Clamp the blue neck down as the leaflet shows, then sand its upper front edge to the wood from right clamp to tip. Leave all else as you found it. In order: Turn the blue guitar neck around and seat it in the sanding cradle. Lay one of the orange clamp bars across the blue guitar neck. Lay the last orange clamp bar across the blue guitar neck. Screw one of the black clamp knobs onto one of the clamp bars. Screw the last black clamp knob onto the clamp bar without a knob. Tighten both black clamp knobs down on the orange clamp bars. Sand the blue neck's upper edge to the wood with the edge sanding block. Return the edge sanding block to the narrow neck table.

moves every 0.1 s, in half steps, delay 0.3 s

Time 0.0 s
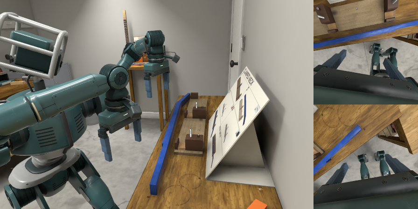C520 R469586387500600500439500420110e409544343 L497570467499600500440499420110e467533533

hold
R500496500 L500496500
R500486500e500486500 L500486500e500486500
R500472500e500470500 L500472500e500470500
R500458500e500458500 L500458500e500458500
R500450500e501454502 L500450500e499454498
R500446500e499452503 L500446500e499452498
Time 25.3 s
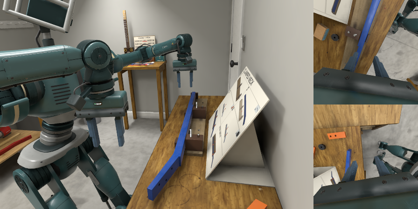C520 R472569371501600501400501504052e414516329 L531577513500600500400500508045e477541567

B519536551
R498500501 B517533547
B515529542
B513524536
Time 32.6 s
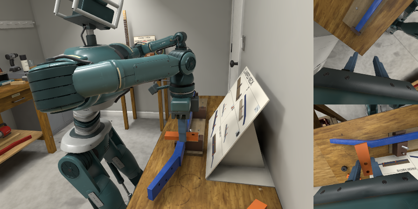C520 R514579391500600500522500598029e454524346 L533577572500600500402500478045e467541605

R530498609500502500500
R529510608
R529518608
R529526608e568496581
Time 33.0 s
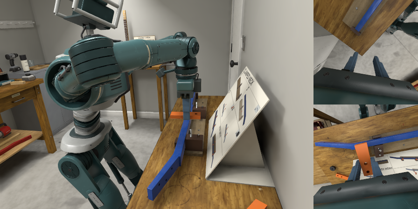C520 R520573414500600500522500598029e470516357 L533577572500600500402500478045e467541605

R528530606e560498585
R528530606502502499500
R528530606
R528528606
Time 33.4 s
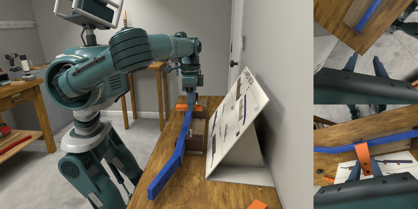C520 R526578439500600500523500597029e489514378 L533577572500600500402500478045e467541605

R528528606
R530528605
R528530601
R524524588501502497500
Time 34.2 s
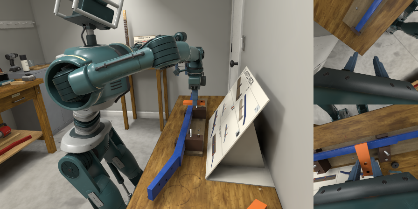C520 R537589480499600500524500597029e503522413 L533577572500600500402500478045e467541605

hold
hold
hold
hold
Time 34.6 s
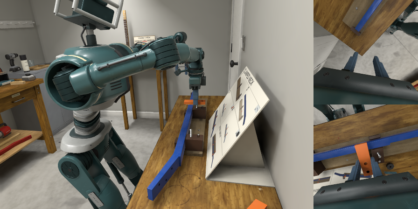C520 R538590484500600501525499597029e503524418 L533577572500600500402500478045e467541605

R502500510
R505500522
R508500532
R510500537
R509502540
R508502538
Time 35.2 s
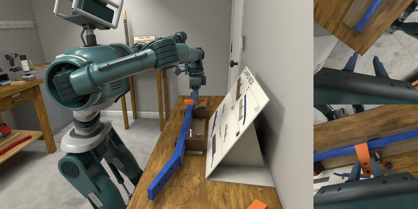C520 R539590486500600501525499597029e503524420 L533577572500600500402500478045e466541605

R506504524
R502506510
hold
hold
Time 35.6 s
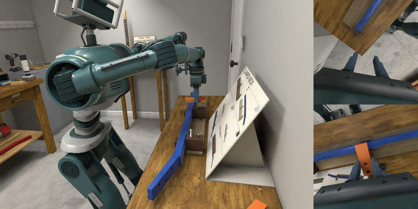C520 R541590494500600501525499597029e503526429 L533577572500600500402500478045e467541605

hold
R500502500
R500504500
R500508500
R500510500
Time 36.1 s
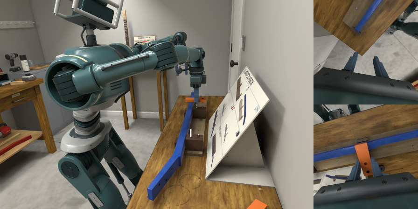C520 R541591495500600501525499597029e503527430 L533577572500600500402500478045e467541605

R500512500
R499512498
R500510500
R500510500
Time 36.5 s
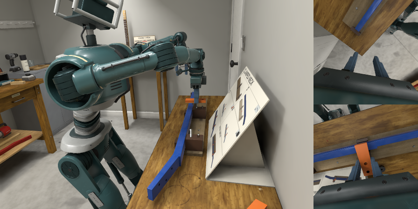C520 R541593495500600501525499597029e503528430 L533577572500600500402500478045e467541605

R500512500
R500512500
R500510500
R500510500
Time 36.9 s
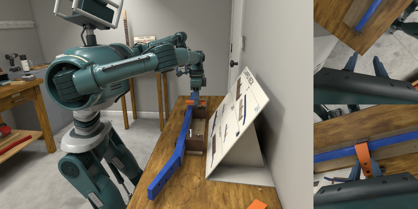C520 R541595495500600501525499597029e503529430 L533577572500600500402500478045e467541605

R500512500
R500512500
R500510500
R500510500
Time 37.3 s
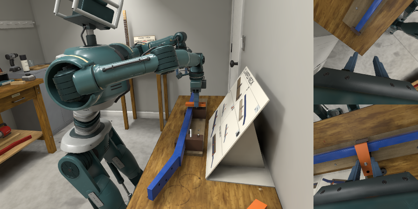C520 R541597495500600501525499597029e503530430 L533577572500600500402500478045e467541605

R500512500
R500512500
R500512500
R500500500
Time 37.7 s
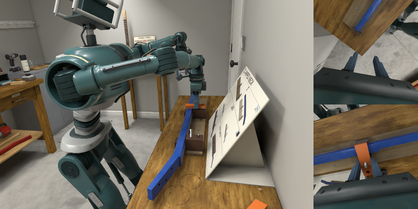C520 R541600495500600501525499597029e504531431 L533577572500600500402500478045e467541605

hold
hold
hold
hold
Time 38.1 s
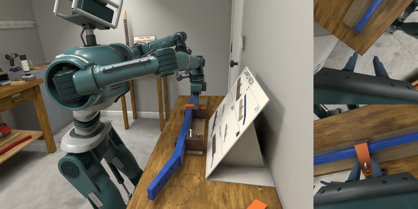C520 R541600495500600501525499597029e504532431 L533577572500600500402500478045e466541605

hold
R500500500500500500521
hold
hold
hold
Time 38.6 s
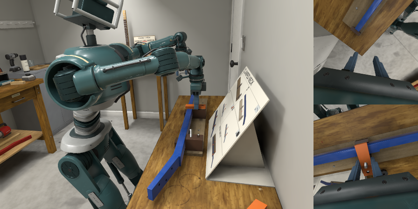C520 R541600495500600501525499597029e504532431 L533577572500600500402500478045e467541605

hold
hold
R499470498
R499442494500502500500
R493436466500512500503
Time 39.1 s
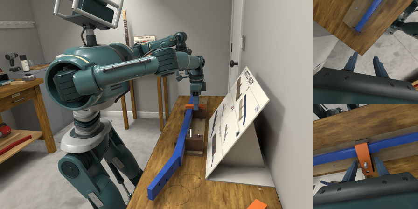C520 R541600495500600501525499597050e504532431 L533577572500600500402500478045e467541605

R485452437500524500500
R480472412500534500500
R476490403500538500500
R475500401499540503500
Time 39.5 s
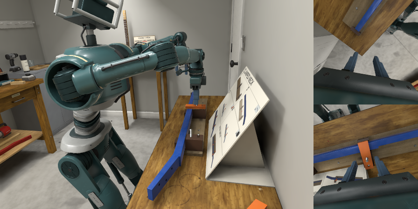C520 R540591492500600501528499596053e503526427 L533577572500600500402500478045e467541605

R474502400499540503500
R474500400499540503500
R474500400500540500500
R475500401500542500500
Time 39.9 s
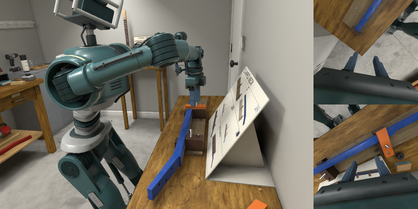C520 R535587471500600501554499584053e500518402 L533577572500600500402500478045e466541605

R475500401498542501500
R475500401499540503500
R475502401499540503500e450492424
R474500400498540501500e443490427
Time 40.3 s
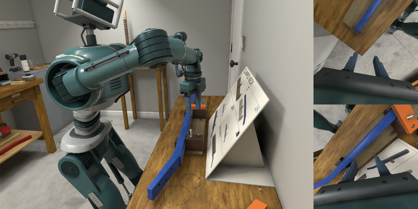C520 R530587453501600501574499567053e495516388 L533577572500600500402500478045e466541605

R474500400498540501500e439494429
R475500401500540500500
R477500401500540500500
R475500401498540501500
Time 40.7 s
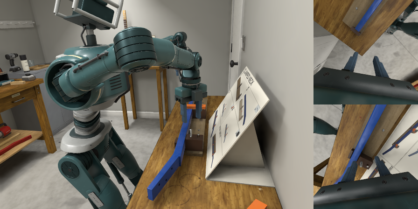C520 R525588432500600500590499543053e484514371 L533577572500600500402500478045e466541605

R475500401499540503500
R475500401499540503500
R479502400500540500500
R488504400498540501500e435518464
